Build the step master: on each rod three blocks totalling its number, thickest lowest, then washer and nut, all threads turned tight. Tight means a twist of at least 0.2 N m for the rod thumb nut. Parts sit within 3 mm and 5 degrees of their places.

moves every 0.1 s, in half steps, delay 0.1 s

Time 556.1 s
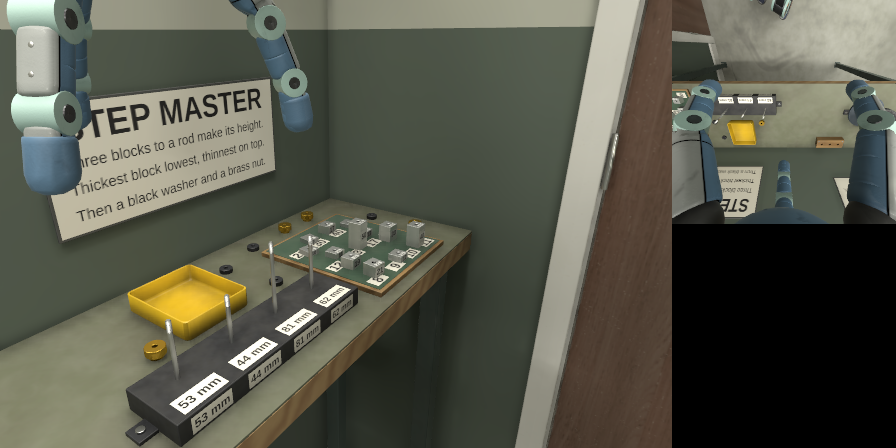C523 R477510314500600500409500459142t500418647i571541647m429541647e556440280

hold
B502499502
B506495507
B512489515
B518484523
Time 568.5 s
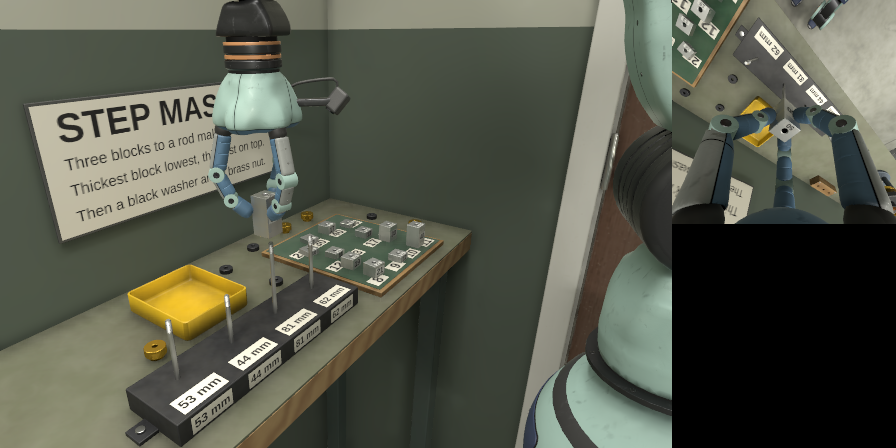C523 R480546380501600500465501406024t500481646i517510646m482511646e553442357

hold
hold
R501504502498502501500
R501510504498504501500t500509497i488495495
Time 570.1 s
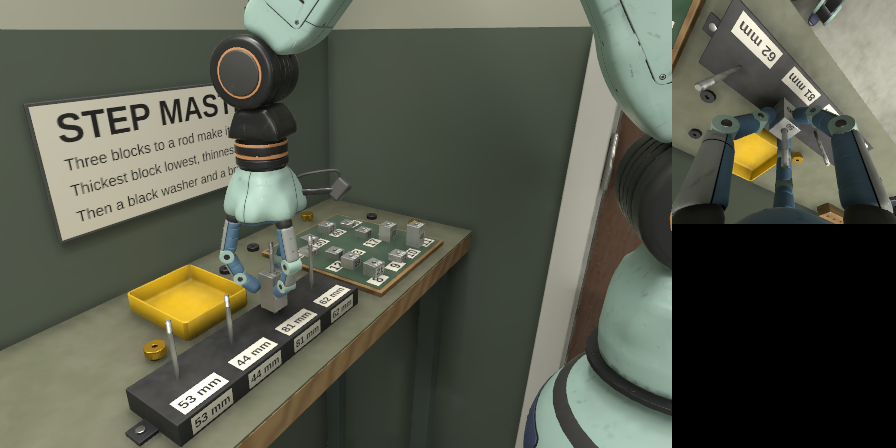C523 R481572380501600499464499407024t500481647i517510646m482510646e539448362

R500510500t500502499i497499499m503498499
R500504500t500499500i501501500m499500500
Rt500497500i503502500m497501500
Rt500495500i504502500m496502500
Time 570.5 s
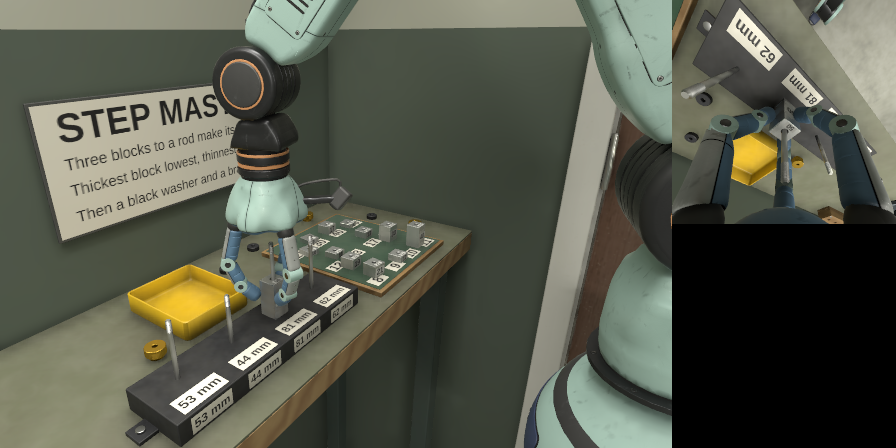C523 R481574380501600499464499407027t500480647i518511646m481511647e538449362

Rt500491500i507504500m493504500
Rt500494500i504502500m496502500
hold
R500498500
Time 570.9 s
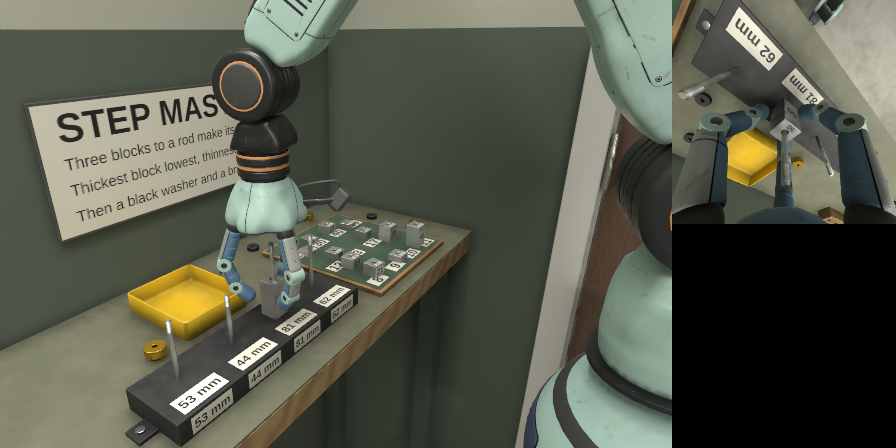C523 R481574380501600499464499407040t500472647i524514646m475514647e537449363

R500486500
R500468500
R500440500
R500416500
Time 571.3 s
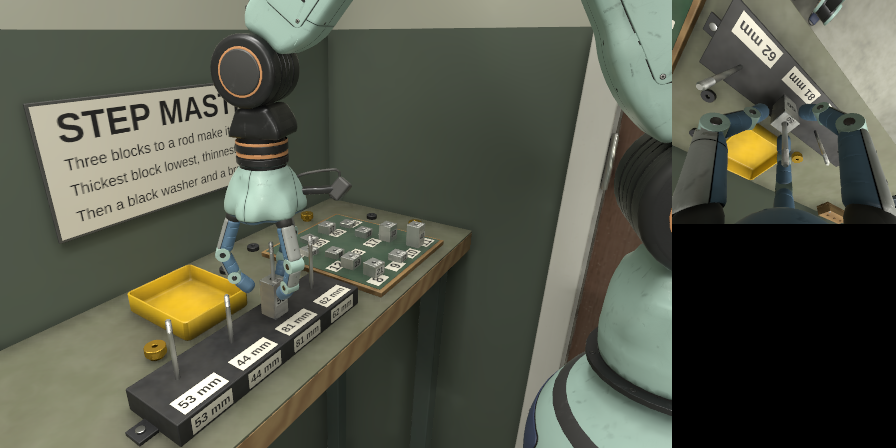C523 R481570380501600499464499407040t500472647i524514646m475514647e540448362

R500412500500502500500
R503426503500504500500t500502500i499499500m501500500
R515448518500510500500t500501500
R533470537500520500500
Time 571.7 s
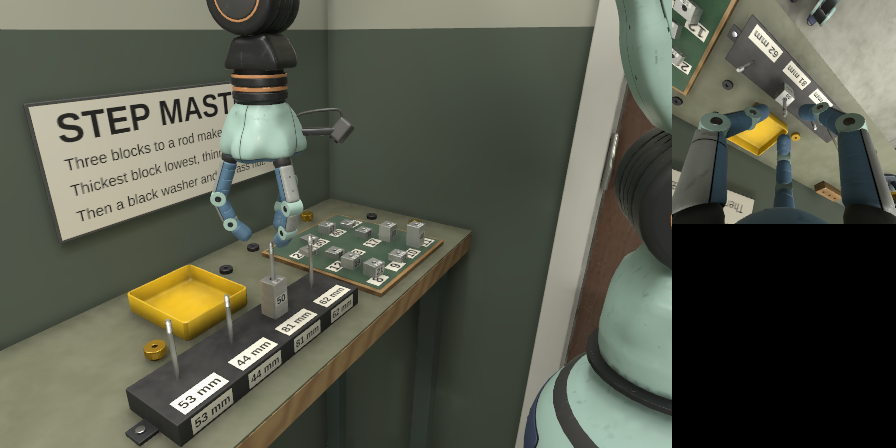C523 R481552381500600499461499408039t500473647i524514646m476514647e550443358

R555490561500536500500
R573504580499548498500
R580510587499560498500
R583514590499568498500
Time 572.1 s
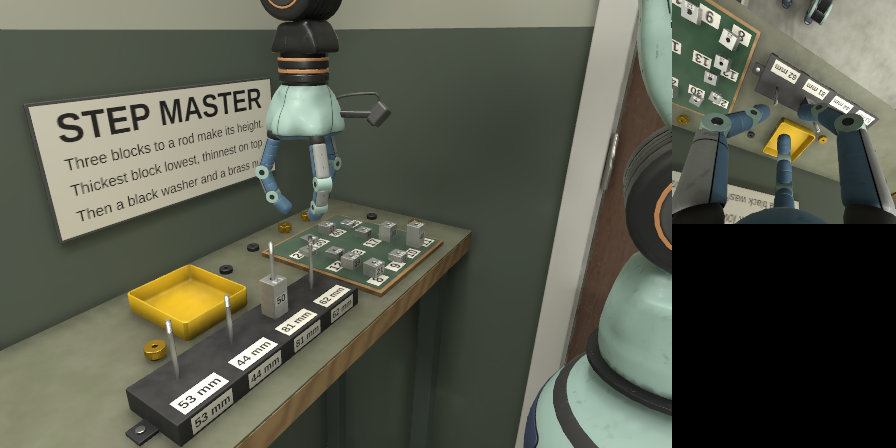C523 R494550395500600498436499423038t500473647i523513646m476514647e556441358

R583514590501574497500
R583514590501576497500
R584516592501578497500
R584518592501576497500
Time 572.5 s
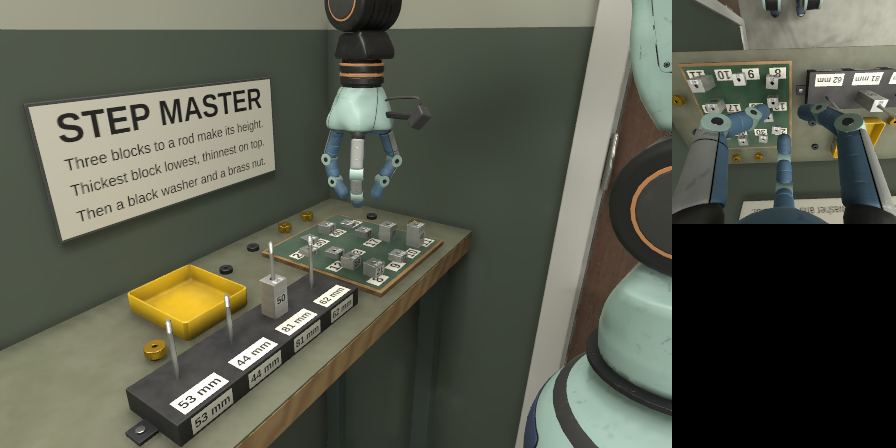C523 R512553414500600498405499468038t500473647i523513646m476514647e559441361

R581524591503572497500
R578532588504564499500
R570544578502554499500
R556552562501540497500
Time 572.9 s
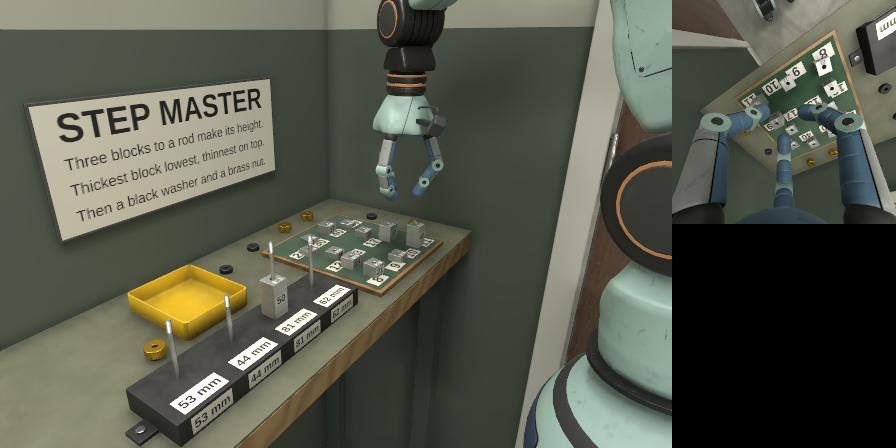C523 R529559433499600498402499519038t500473647i523513646m476514647e558443370

R536554540501526497500
R520548520502514499500
R510534509
R501518504
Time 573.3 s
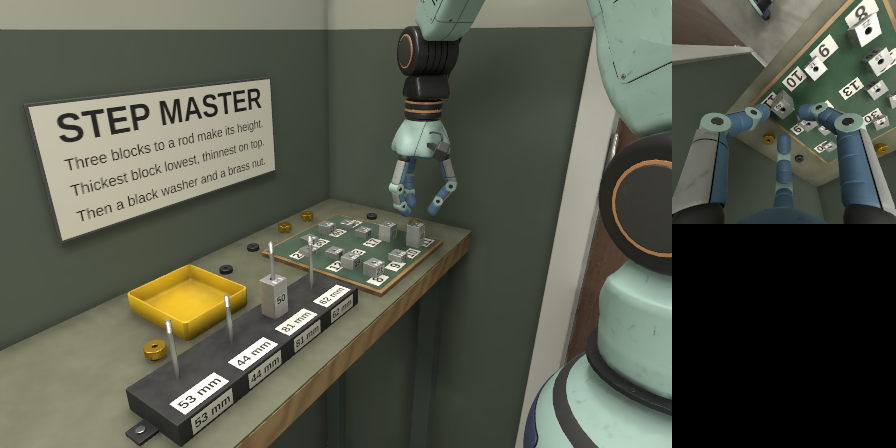C523 R536570441500600498407500536038t500473647i523513646m476514647e557448381

R498508501
R500504500
R500502500
hold
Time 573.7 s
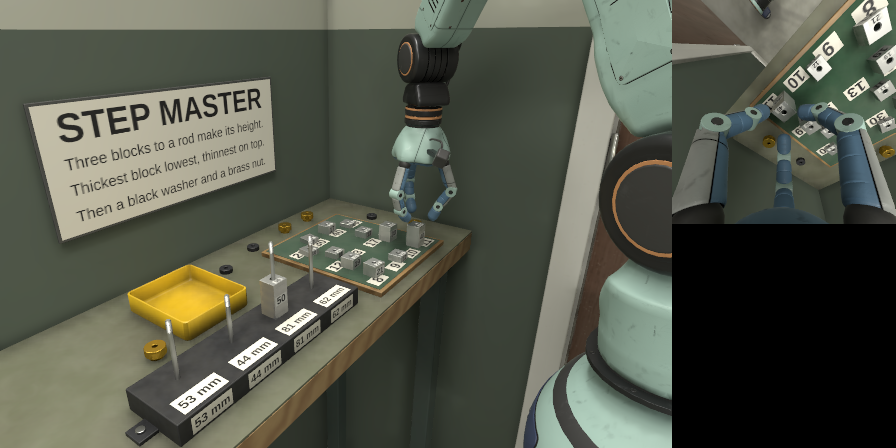C523 R536572441500600499406500535038t500473647i523513646m476514647e556449383

hold
R500510500
R500520500
R500532500
R500538500502500499500
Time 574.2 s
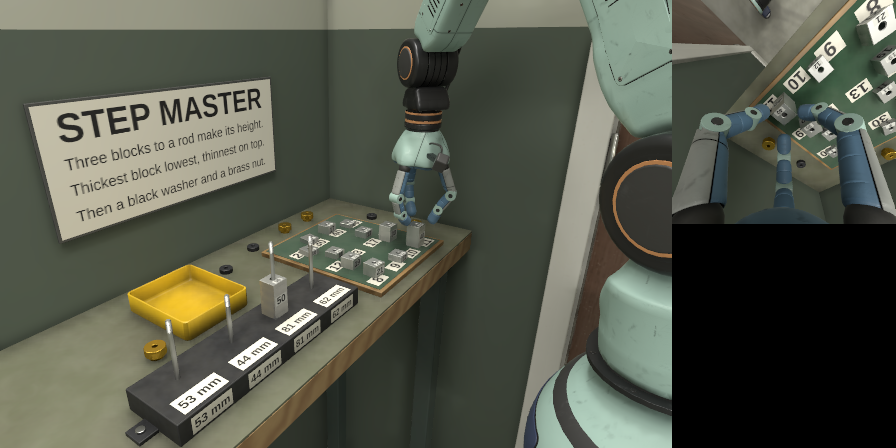C523 R536574441500600499406500535038t500473647i523513646m476514647e556450384

R499532498
R499520498t500506500i496498500m504498500
R500512500
R501506502t500506500i496498500m504497500
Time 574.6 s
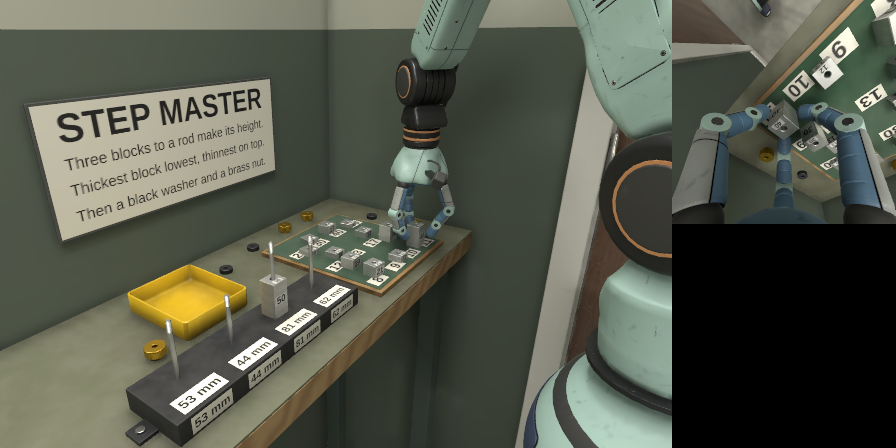C523 R536580441500600500406500535036t500474647i522513646m477513647e554452388

R500502500t500506500i496498500m504497500
Rt500501499i496498500m504497500
R500500500i499499500m501500500
Rt500505498i496497498m505497498
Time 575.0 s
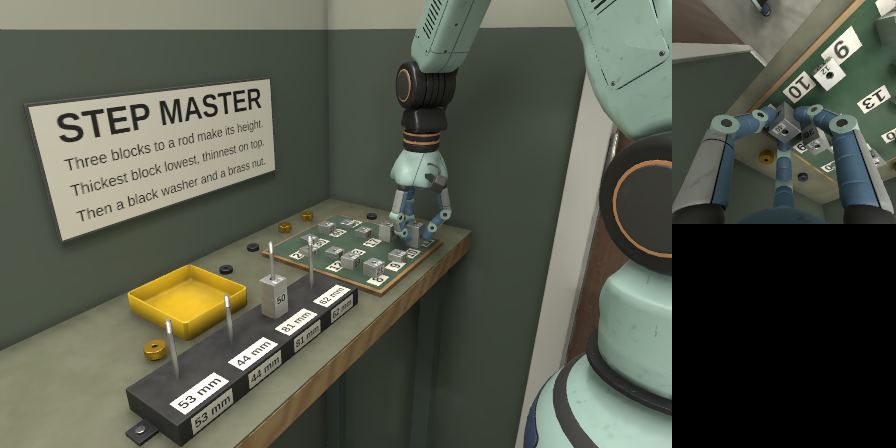C523 R536581441500600500406500535026t500480647i518511647m481511647e554452388

Rt500509497i492496496m509495496
R500492500t500512496i488494494m512493494
R499484498t500510496
R496470495
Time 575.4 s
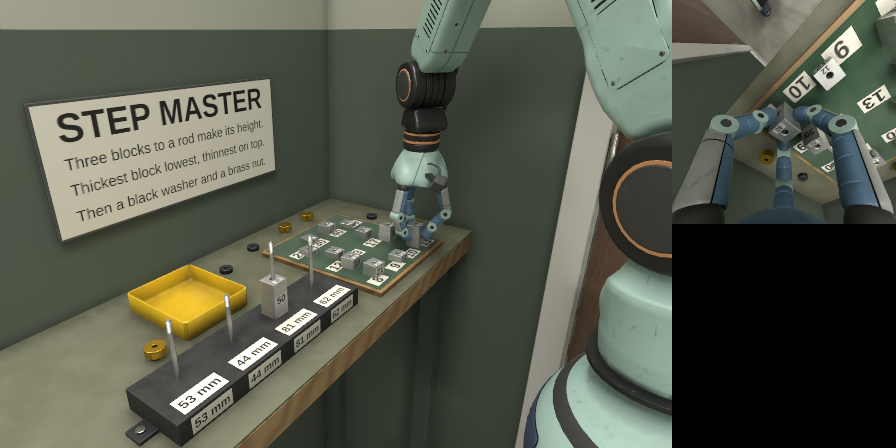C523 R536581441500600500406500535024t500482646i518510646m482511647e554452388

R487458488
R470452471
R453456454
R437456436
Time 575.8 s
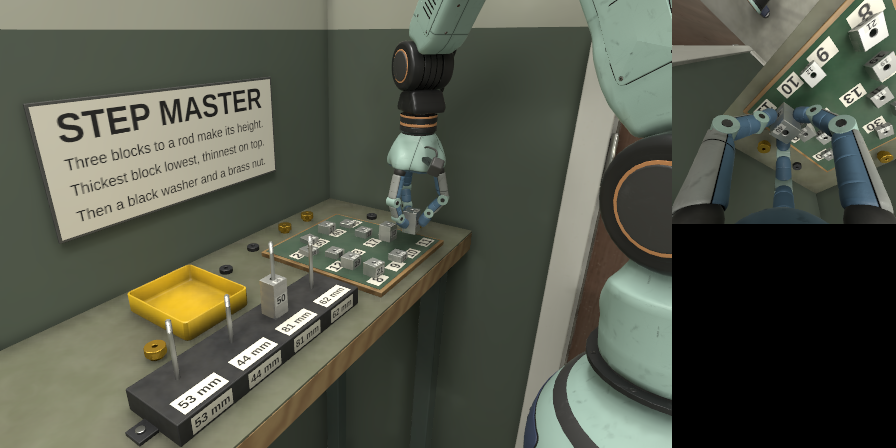C523 R533573438500600500406500535022t500484646i518510646m482509646e555448381

R427458425t500506497i488494494m511497495
R421458421
R418456418
R417456416498500501500
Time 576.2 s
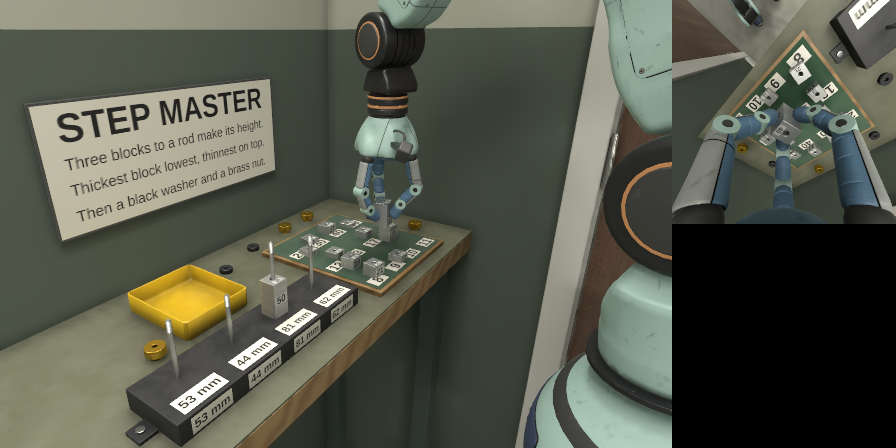C523 R518563423501600500406500535021t500484646i518510646m483508646e555444369

R418456418m512498495
R422460423
R430470428
R445486446
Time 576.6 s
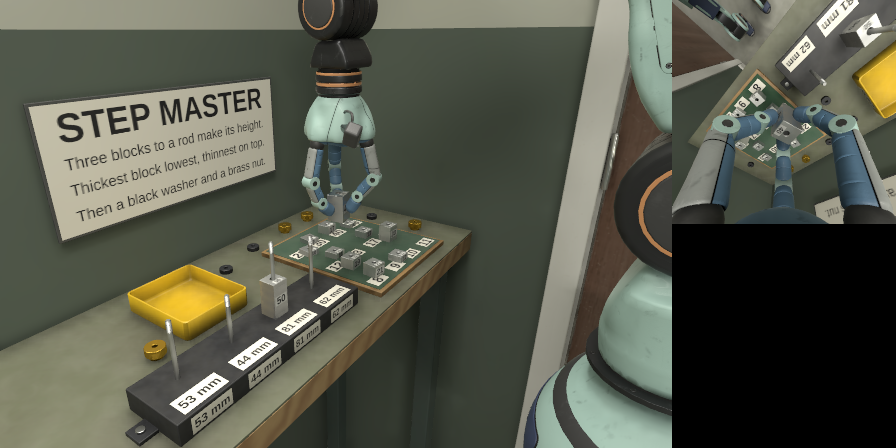C523 R501554405501600501406501535021t500484645i518510646m483509646e556442361

R462502461
R480510480
R492510495498500501500
R498506501t500505498i486495493m512498495
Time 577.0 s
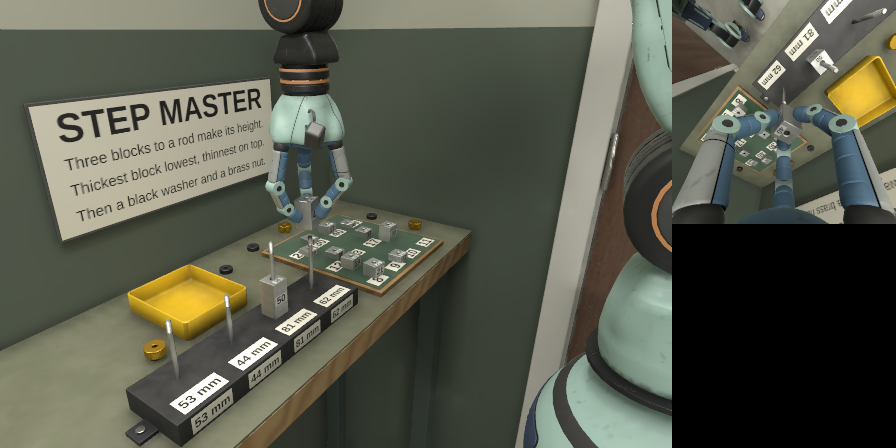C523 R492553396501600500406501535021t500484645i518510646m483509646e554442360

R500502500
hold
Ri486495494
hold
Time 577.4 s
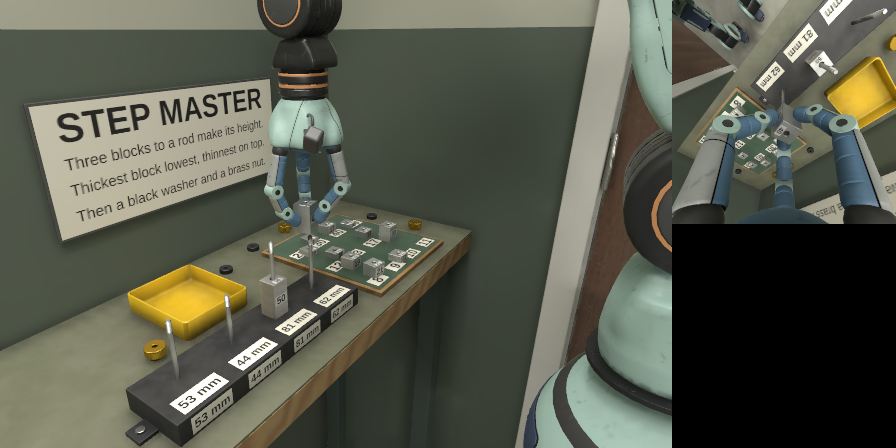C523 R492554396501600500406501535021t500484645i518510646m483510646e553443360

R500500500500506500500
R502502499499512503500
R504504499500518504500t500504499
R506502498498524505500
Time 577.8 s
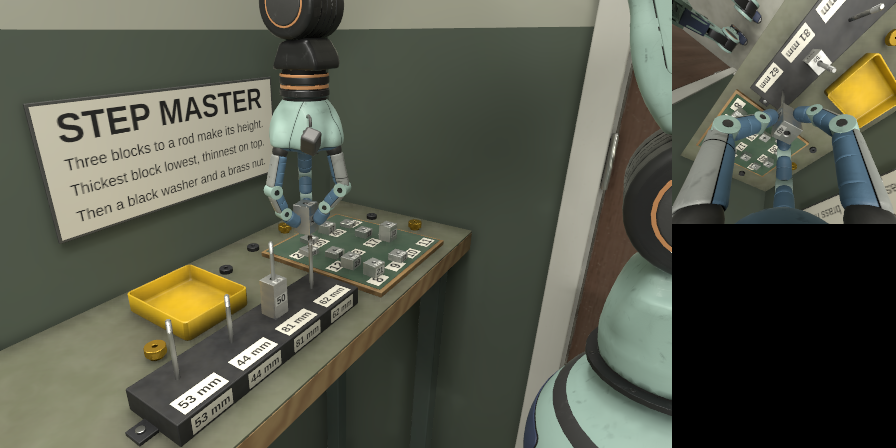C523 R492555396499600499409500541021t500484645i518510646m483510646e553442360

R504502499497522503500
R502504499499514503500
R502508499
R502512499500502500500
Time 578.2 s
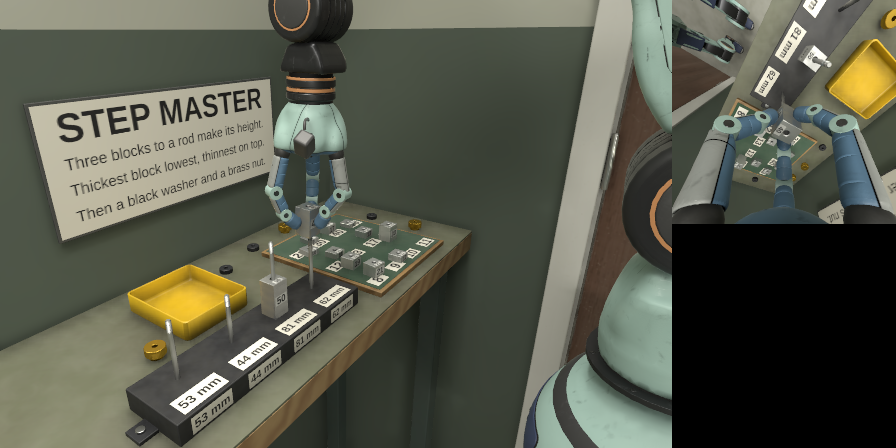C523 R493556395497600498415498553022t500484646i518510646m483510646e555442360

R500520500m512498495
R500534500i484495493
R500552500i485495493
R500564500
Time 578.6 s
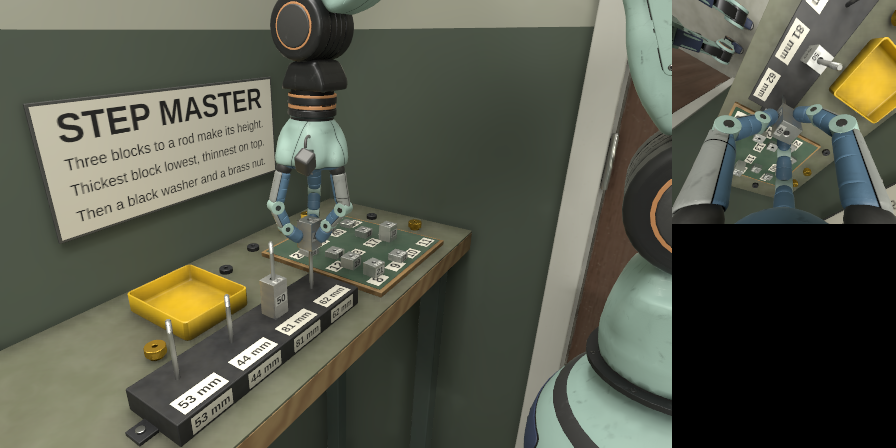C523 R493562395497600498415498553021t500484646i518510646m483510646e552443362

R500562500t501503498i485496493
R500554500
R500538500
R500524500t500502499i489497495m509498496
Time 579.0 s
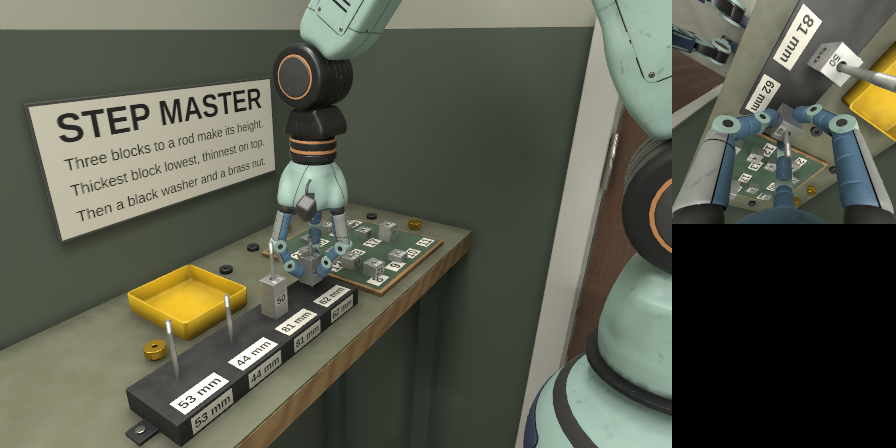C523 R493575395497600498415499553022t500484646i518510646m483510646e544447366

R500512500t500501500i496499499m503500499
Rt500499500i501501500m499501500
Rt500497500i502502500m497502500
R500502500t500495500i504503500m496503500
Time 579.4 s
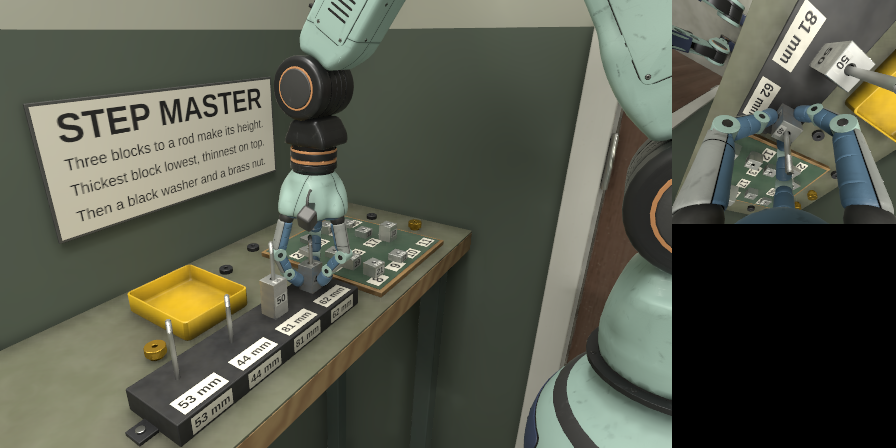C523 R493577395497600498415498553024t500483646i520510646m482510646e542448368

Rt500490500i506505500m493505500
Rt500492501i505503500m495503501
Ri502501500
R500498500
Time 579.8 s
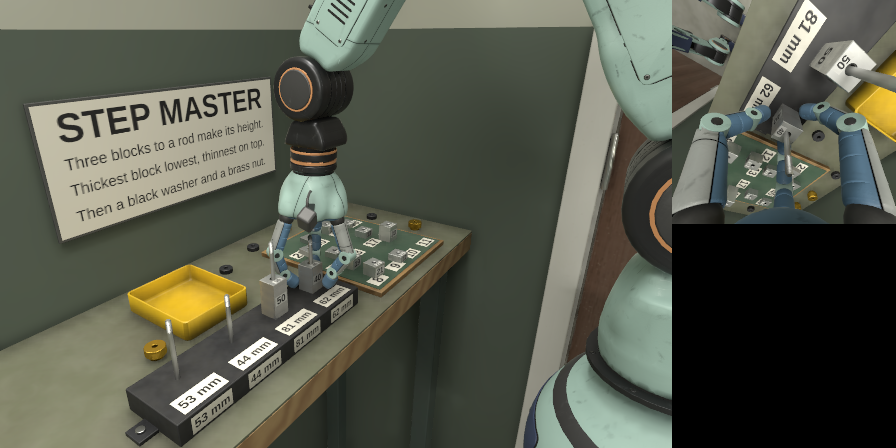C523 R493577395497600498415498553040t500473646i525514646m476514646e542448368

R500486500t500499500i499500500
R500466500
R499434498
R499410498
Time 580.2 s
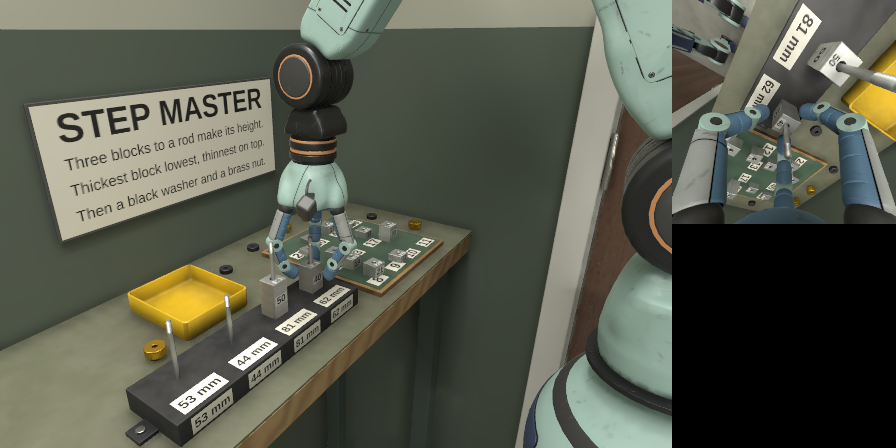C523 R493572395497600498415498553040t500472647i524514646m476514646e545447366

R501410502
R505426507t500501500
R515450529500498500500t500504499i496497499m505497499
R530474551499496498500t500501500i501500500m500499500
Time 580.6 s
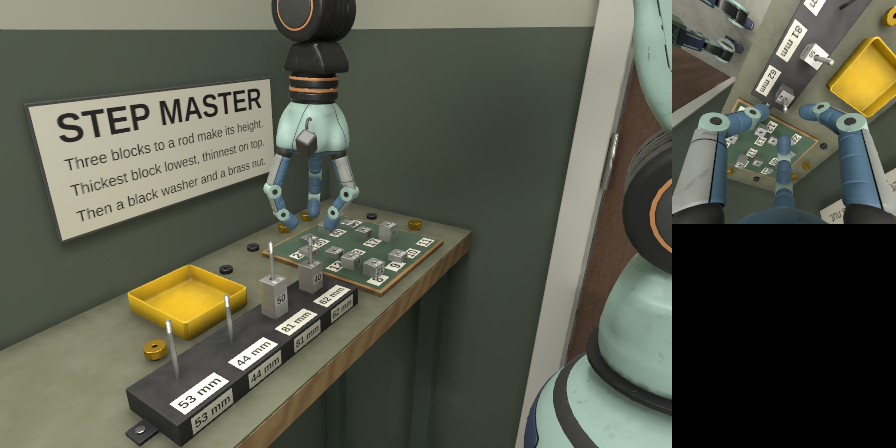C523 R493554396497600499415498553040t500473646i524514646m476514646e555442360

R547496579501494497500t500503499i496498499m504497499
R560512597501492497500t500498501i501500501m499501501
R565518606501490497500
R566522608501490497500i501501501
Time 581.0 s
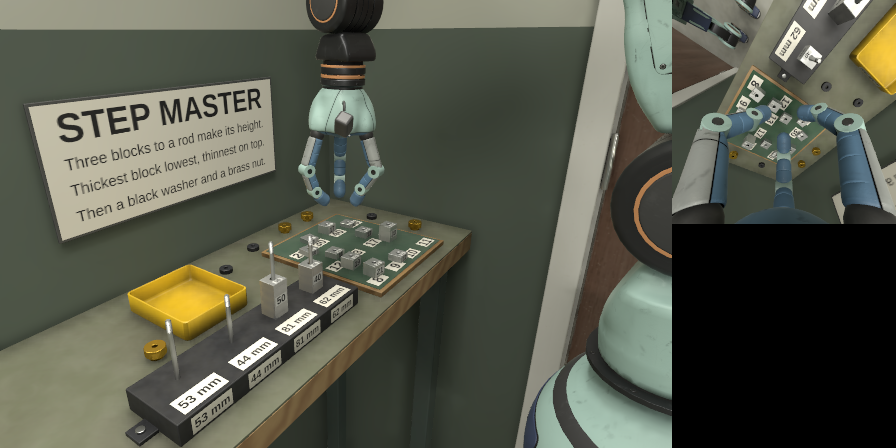C523 R504554414498600498412499548036t500474646i523513646m478513646e556442363

R566528608503488497500
R563536605503488497500
R557548596503492497500
R550558582503494497500
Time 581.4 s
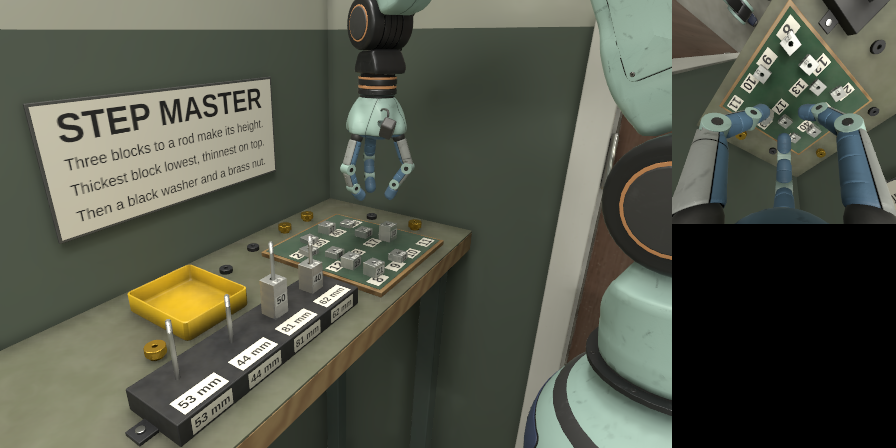C523 R518560437499600498409500541038t500473647i523514647m477514647e554446375

R532558552
R517552528502498499500
R507536512
R504520505
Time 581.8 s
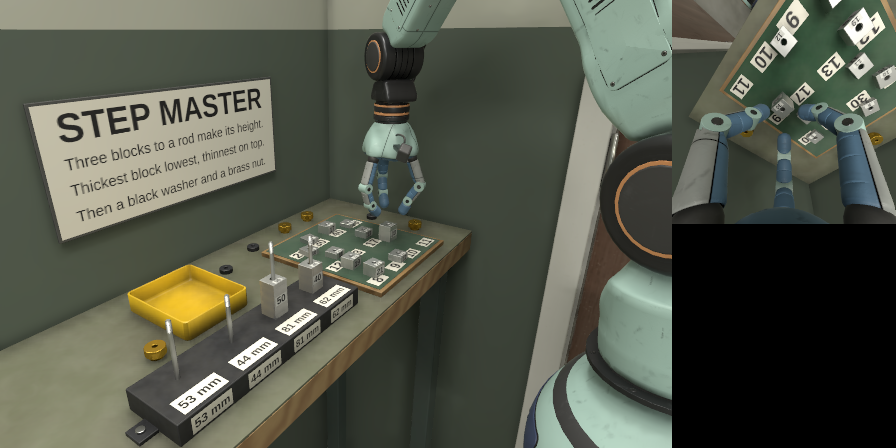C523 R524572447500600498408501539038t500473647i523514647m477514647e551453387

R501510502
R499506498
hold
R500500500
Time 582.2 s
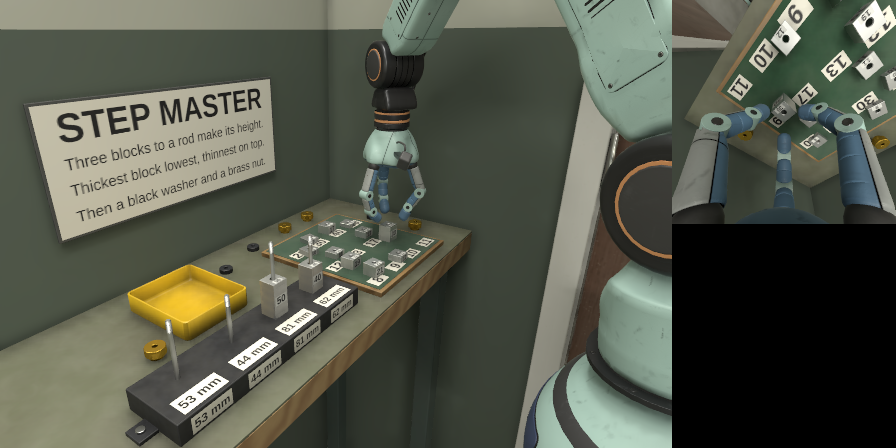C523 R524574447500600499408501539038t500473647i523514647m477514647e551454389

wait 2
R500508500
R500518500
R500530500
R500534500
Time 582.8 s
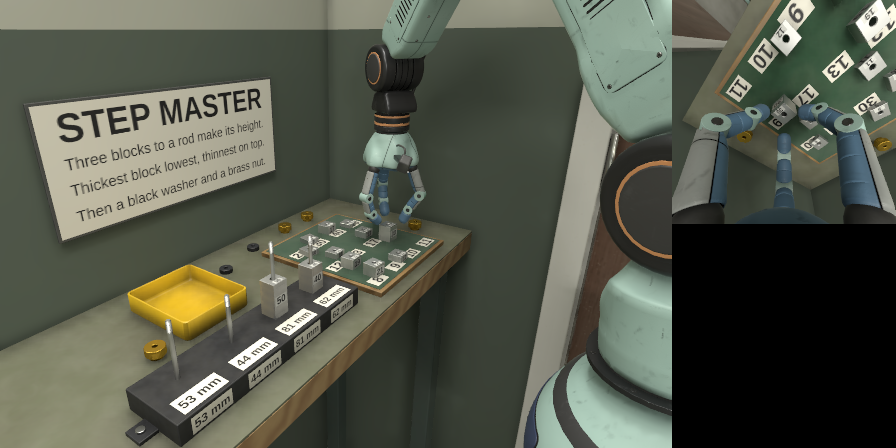C523 R525576447500600499408501539038t500473647i523514647m477514647e550455390

R500528500
R500516500t500506500i495497500m505497500
R500510500
R500506500t500506500i495497500m505497500
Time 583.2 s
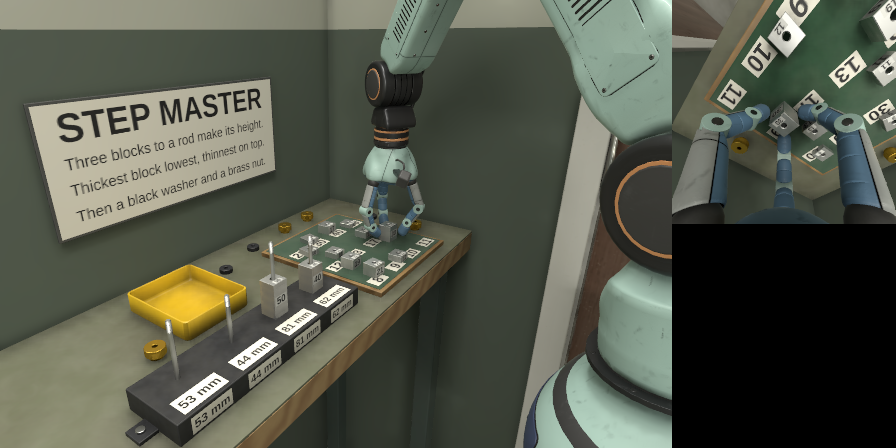C523 R524582448500600499408501539036t500474647i522513647m478513647e549457393

Rt500506500i495497500m505497500
Rt500501500i495497500m503498500
Rt500504498i495497498m505497498
Rt500507496i491495495m510494495
Rt500511495i488493493m513492493
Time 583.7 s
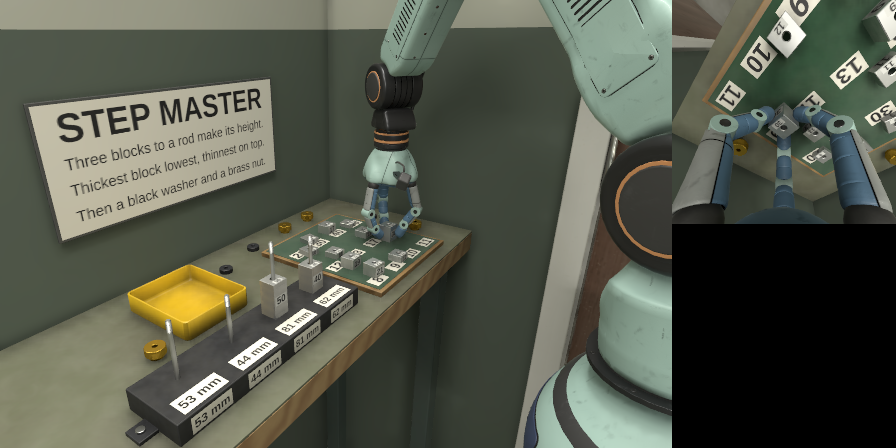C523 R524582447500600499408501539025t500479647i518510647m482510648e548457393

R500494500m513493493
R500482500i489494494
R500466500
R499452498
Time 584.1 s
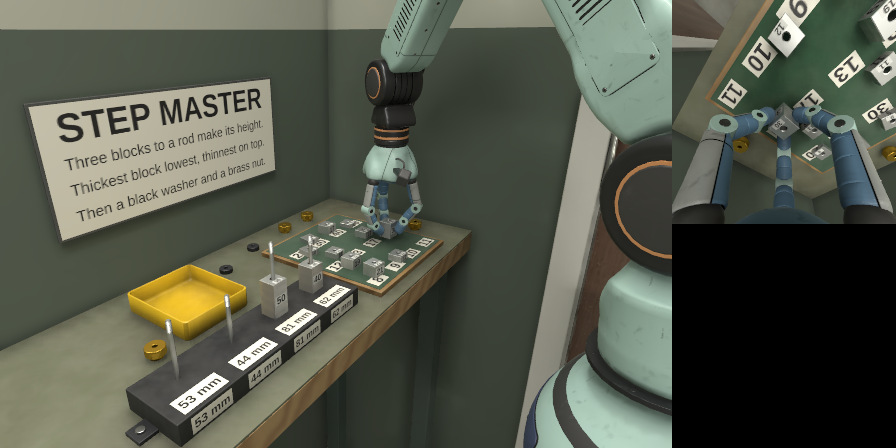C523 R524580448500600499408501539024t500480647i517510646m483510647e549456392

R495436493
R487428482
R471432457500498500500
R456440435
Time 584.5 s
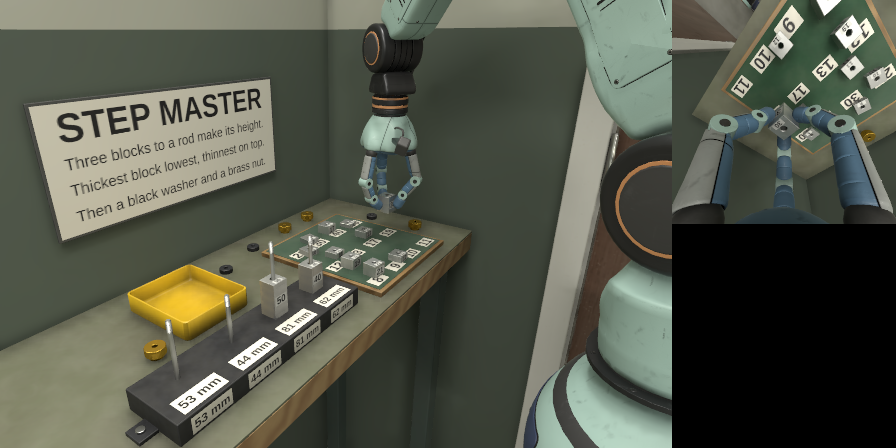C523 R522566444500600499408500538024t500480647i517510646m483510647e552451385

R445452416
R434462405
R430472400
R430480398
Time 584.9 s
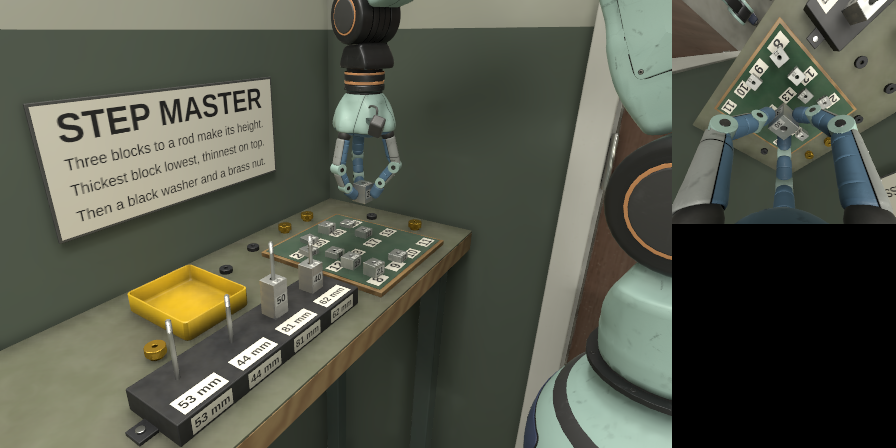C523 R510556426501600500407500538024t500480647i517510646m483510647e554445371

R429484396498498501500
R429484396i489495495m512492494
R432484398
R429484396498498501500
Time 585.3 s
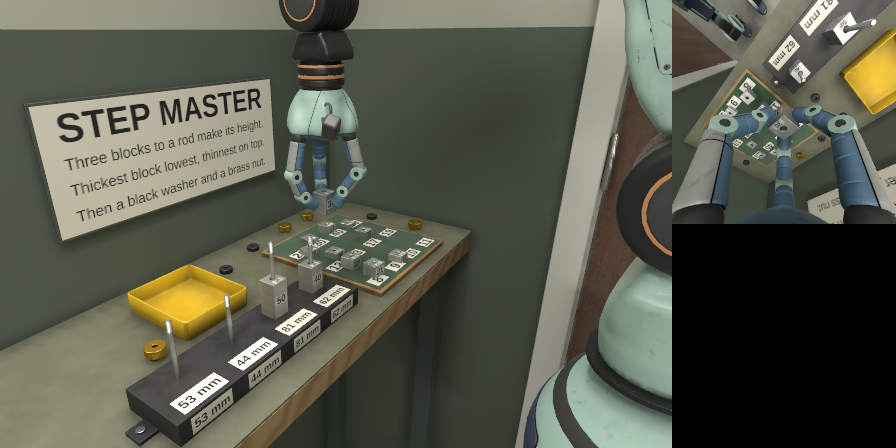C523 R495552403501600500407501537024t500480647i517510646m483510647e554443362

R428484395
R428484395
R429486396
R429488396498498501500
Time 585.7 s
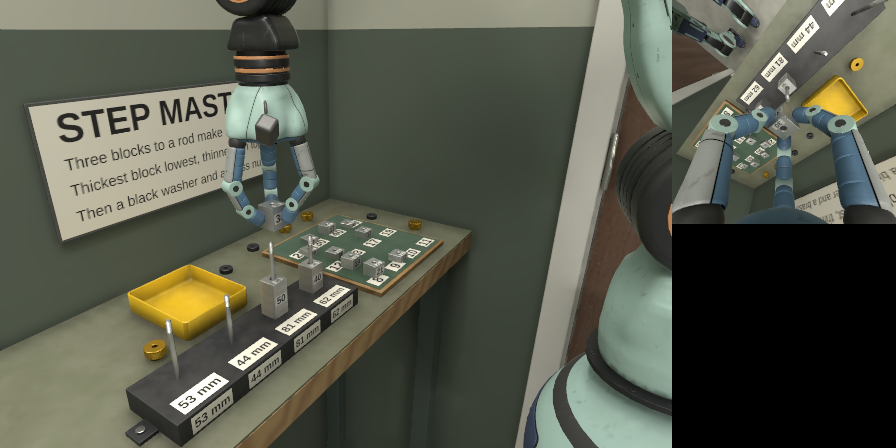C523 R480549381501600501407501536024t500480647i517510646m483510647e552443358

R427494397
R428502399
R438516410
R451530427
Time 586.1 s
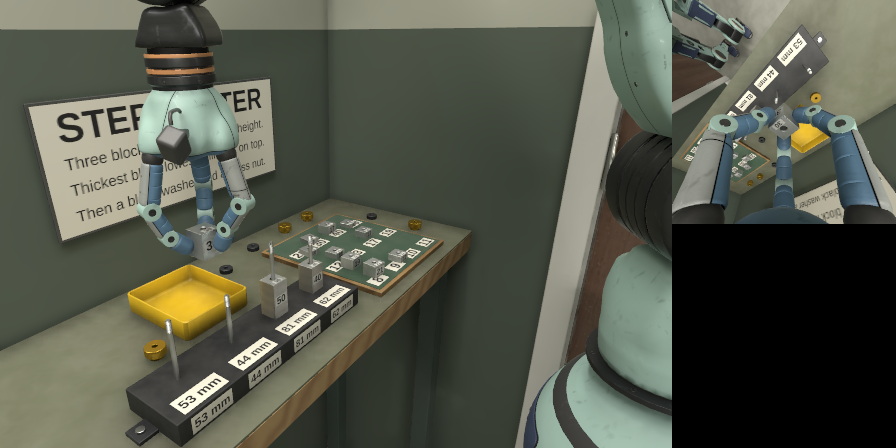C523 R465548359501600501406501535024t500480647i517510646m483510647e543445355

R468540454
R479542474
R491530488
R499518496
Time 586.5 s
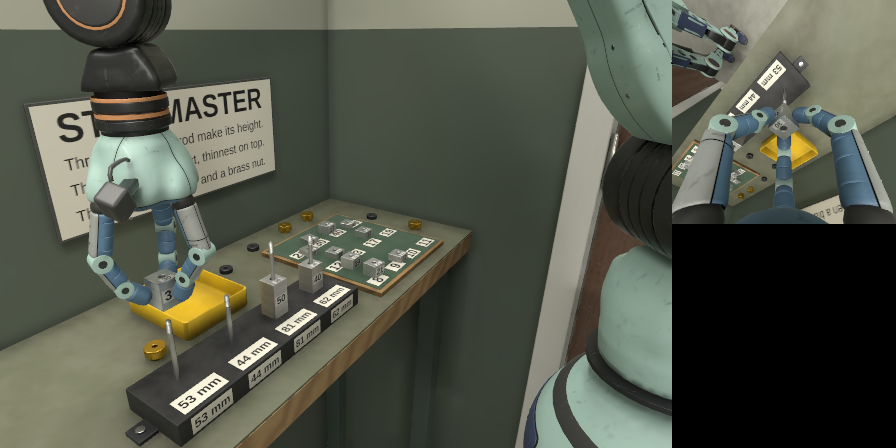C523 R459556350501600500406501535024t500480647i517510646m483510647e534449352

R500508500
hold
hold
hold
R500504500500498500500
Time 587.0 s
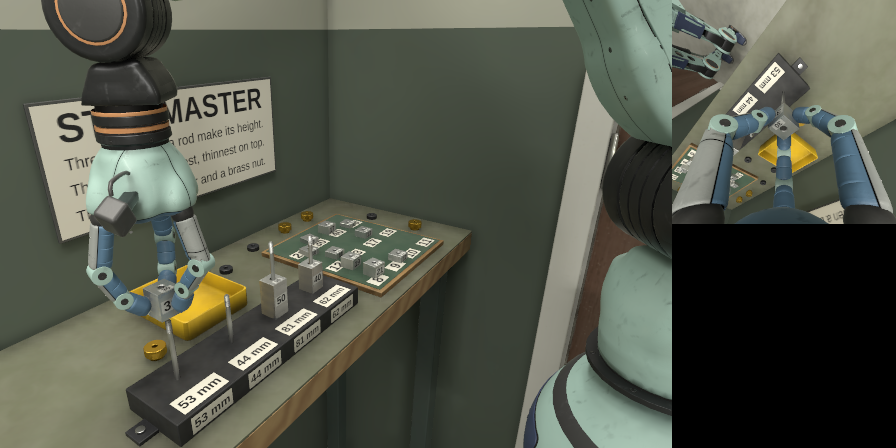C523 R459558350501600500406501535024t500480647i517510646m483510647e532450352

R500510500
R500512500500498500500
R501514502
R503518501
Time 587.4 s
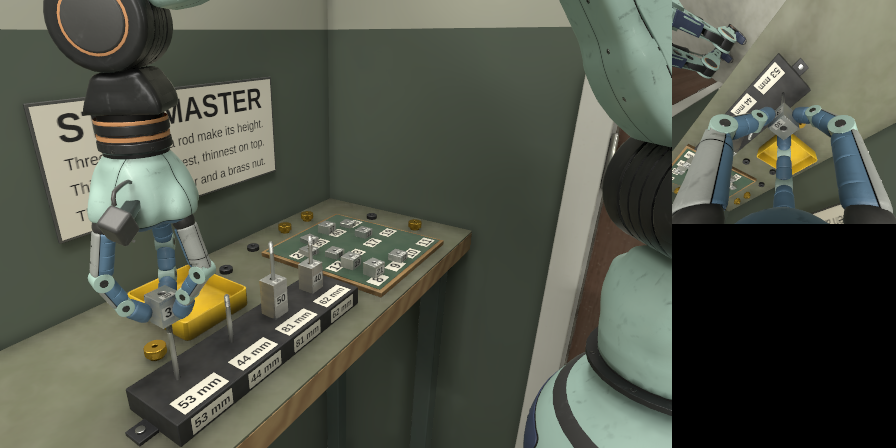C523 R459560350501600500406501534024t500480647i517510646m483510647e532451352

R500528500
R500544500
R500560500
R500556500
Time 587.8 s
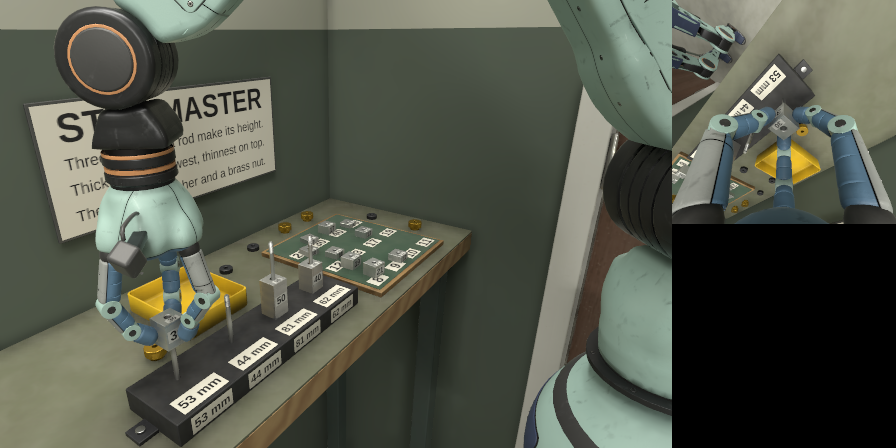C523 R459568350501600500406501534024t500480647i517510646m483510647e528453352

R500548500
R500534500
R500520500t500507497i491496496m509494495
R500510500t500502499i497499499m503498499
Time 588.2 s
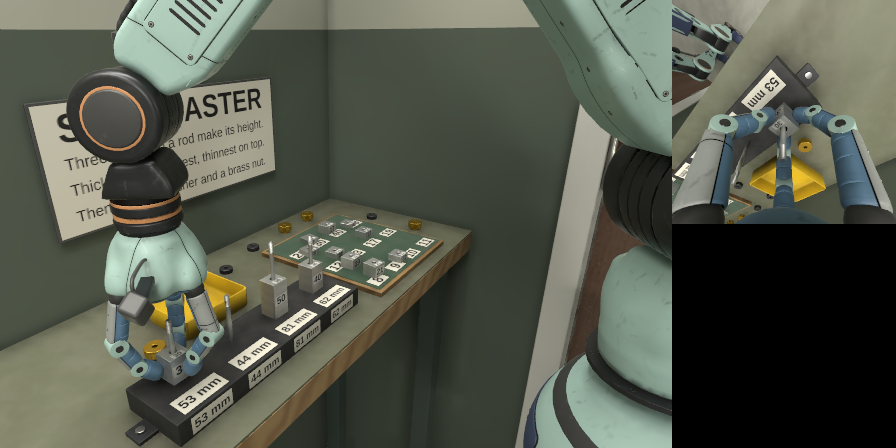C523 R459577350501600500406501534024t500480647i517510646m483510647e523456352

R500504500t500499500i501501500m499500500
Rt500497500i503502500m497502500
Rt500495500i504502500m496502500
R501502502t500493500i506504500m494504500
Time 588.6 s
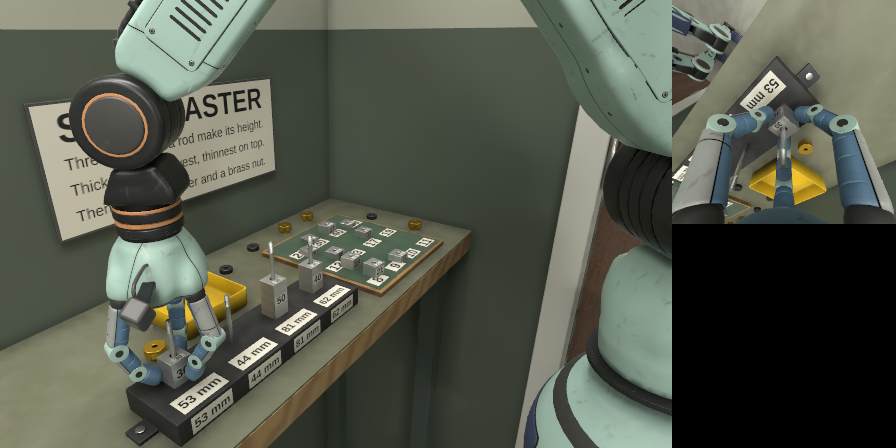C523 R459578350501600500406501534029t500477647i519511646m480511647e522457352

Rt500495500i505503500m496503500
R500500500t500498500
R500498500i501500500m499500500
R500484500
